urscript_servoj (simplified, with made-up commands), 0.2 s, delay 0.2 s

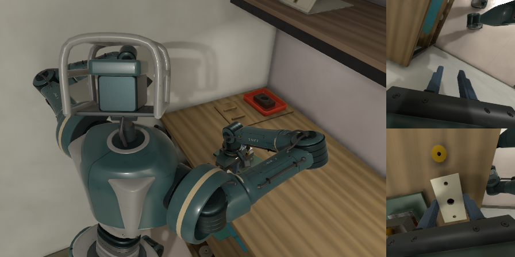R joints 99 24 -117 106 -88 66 -1, 408 -74 36, 0 0 -100, -99 16 0, 52. L joints 91 79 -70 126 103 -107 -52, 330 330 221, 0 0 -100, -99 17 0, 32. Torso joints 373. Base. Camera -341 -491 930, 62 49 -62, 62 -78 1
right: servoj([1.7325, 0.4209, -2.0352, 1.8533, -1.5377, 1.1497, -0.0148])
right: rq_move(134)
left: servoj([1.5911, 1.3848, -1.2168, 2.1923, 1.7977, -1.8699, -0.8999])
left: rq_move(180)
set_torso([0.373])
set_base([0.000, 0.000, 0.0000])

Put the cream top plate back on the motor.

right: servoj([1.8862, 0.4591, -1.9415, 1.8893, -1.3673, 1.2744, -0.0584])
right: rq_move(147)
set_base([0.000, 0.000, -0.0004])
